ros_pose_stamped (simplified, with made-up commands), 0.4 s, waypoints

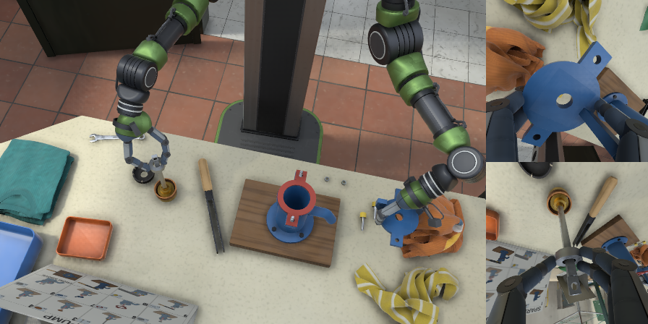R 525 -253 192, 40 45 -79, -66 75 9, 30, tips 0 -23 145, 12 26 147, -12 22 146. L 551 370 161, 12 -17 -98, 48 -85 20, 66, tips 0 43 143, 12 -41 145, -12 -39 145. Camera 1038 64 1277, -45 -8 -89, -18 98 1
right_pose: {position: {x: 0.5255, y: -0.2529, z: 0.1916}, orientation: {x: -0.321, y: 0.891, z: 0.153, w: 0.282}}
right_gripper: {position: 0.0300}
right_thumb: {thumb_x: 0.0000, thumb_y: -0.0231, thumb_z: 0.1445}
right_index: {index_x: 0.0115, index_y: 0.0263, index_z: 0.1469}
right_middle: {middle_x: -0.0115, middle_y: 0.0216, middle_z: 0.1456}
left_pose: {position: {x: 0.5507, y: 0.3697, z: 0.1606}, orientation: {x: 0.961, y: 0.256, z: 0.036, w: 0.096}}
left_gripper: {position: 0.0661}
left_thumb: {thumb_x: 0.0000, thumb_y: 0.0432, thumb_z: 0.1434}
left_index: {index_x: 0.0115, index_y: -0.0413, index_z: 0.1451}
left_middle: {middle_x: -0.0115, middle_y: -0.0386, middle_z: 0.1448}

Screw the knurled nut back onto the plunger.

right_pose: {position: {x: 0.5253, y: -0.2532, z: 0.0990}, orientation: {x: -0.320, y: 0.891, z: 0.152, w: 0.283}}
right_gripper: {position: 0.0149}
right_thumb: {thumb_x: 0.0000, thumb_y: -0.0128, thumb_z: 0.1413}
right_index: {index_x: 0.0115, index_y: 0.0104, index_z: 0.1419}
right_middle: {middle_x: -0.0115, middle_y: 0.0176, middle_z: 0.1447}
left_pose: {position: {x: 0.5505, y: 0.3698, z: 0.1625}, orientation: {x: 0.961, y: 0.255, z: 0.036, w: 0.096}}
left_gripper: {position: 0.0514}
left_thumb: {thumb_x: 0.0000, thumb_y: 0.0141, thumb_z: 0.1373}
left_index: {index_x: 0.0115, index_y: -0.0206, index_z: 0.1427}
left_middle: {middle_x: -0.0115, middle_y: -0.0243, middle_z: 0.1436}
